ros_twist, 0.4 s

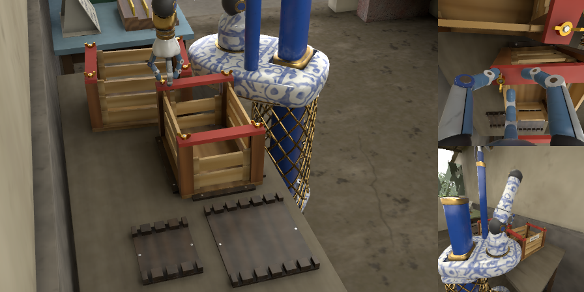R 138 396 1010, 0 1 -100, -99 -13 0, 43, tips 0 -31 147, 25 14 147, -25 14 147. Base. Camera -690 1838 1953, 33 -73 -59, -91 -41 0

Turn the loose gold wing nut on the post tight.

twist: {linear: {x: -0.069, y: 0.009, z: -0.001}, angular: {x: -0.01, y: 0.00, z: 0.21}}
gripper: {position: 0.043}
thumb: {thumb_x: 0.000, thumb_y: 0.001, thumb_z: -0.002}
index: {index_x: 0.000, index_y: 0.000, index_z: 0.000}
middle: {middle_x: 0.000, middle_y: 0.000, middle_z: 0.000}
cmd_vel: {linear: {x: 0.000, y: 0.000}, angular: {z: -0.002}}
